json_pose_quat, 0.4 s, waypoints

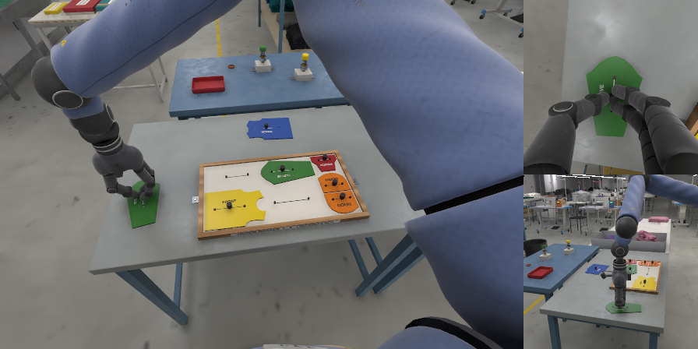R 615 278 29, 0 0 -100, 17 -99 0, 1, tips 0 -13 177, 15 11 178, -15 10 178. Base. Camera 134 -12 606, 65 -10 -75, -15 -99 0
{"arm": {"position": [0.615, 0.278, 0.029], "rotation": [0.001, -0.996, -0.085, 0.000], "gripper": 0.001, "thumb": [0.000, -0.013, 0.177], "index": [0.015, 0.011, 0.178], "middle": [-0.015, 0.010, 0.178]}, "base": [0.000, 0.000, 0.000]}

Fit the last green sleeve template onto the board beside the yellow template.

{"arm": {"position": [0.615, 0.278, 0.039], "gripper": 0.000, "thumb": [0.000, -0.007, 0.174], "index": [0.015, 0.006, 0.176], "middle": [-0.015, 0.007, 0.177]}}
